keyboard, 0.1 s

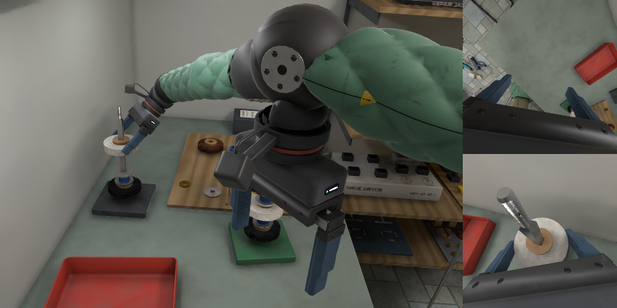R -283 563 1077, -63 71 -32, -45 0 89, 99. L 66 302 349, 0 100 0, -61 0 79, 110. Base. Camera 777, 3 48 88, 100 -6 0

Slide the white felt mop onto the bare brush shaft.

R> f16 s1 x10
